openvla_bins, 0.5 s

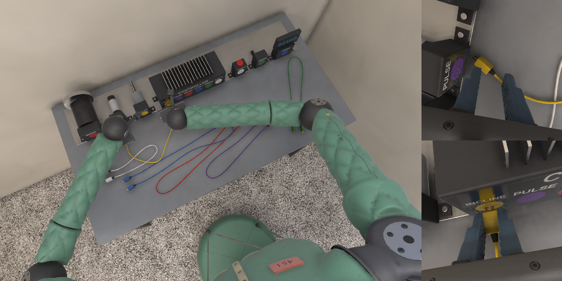R -181 -151 1180, -27 -33 90, 90 -42 12, 17. L -354 -38 1126, -12 1 99, 45 89 4, 28. Base. Camera 1141, 1 -27 -96

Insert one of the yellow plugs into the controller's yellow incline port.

123 119 132 128 128 128 1 128 128 128 128 128 128 64 128 128 128
